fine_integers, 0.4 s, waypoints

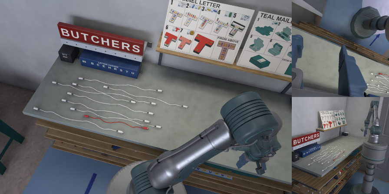R 222 -418 207, 0 0 -100, 0 100 0, 90. Base. Camera -201 45 1255, 57 1 -82, 12 -99 7
22178,-41797,20673,-1,-31397,-3,9000,0,0,0

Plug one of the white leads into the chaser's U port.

22196,-41742,16639,0,-31400,0,9000,-2,-4,-1
